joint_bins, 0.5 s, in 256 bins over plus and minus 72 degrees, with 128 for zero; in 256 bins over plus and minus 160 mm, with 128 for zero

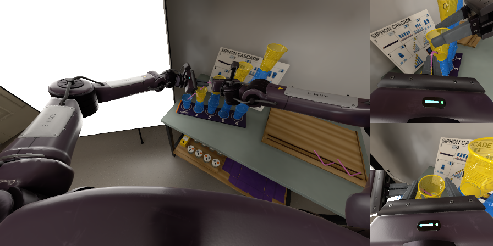R joints 92 45 -108 105 -15 -49 -67, 678 -122 1026, 92 10 -37, 11 -99 0, 68. L joints 82 25 -105 64 0 30 -116, 689 -58 987, 31 -90 -30, -94 -23 -27, 3. Torso joints 719. Base. Camera 129 6 1419, 56 5 -83, 9 -100 0

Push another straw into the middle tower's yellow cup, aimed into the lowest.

128 128 128 128 128 128 128 156 126 126 128 127 129 127 127 1 128 128 128 128
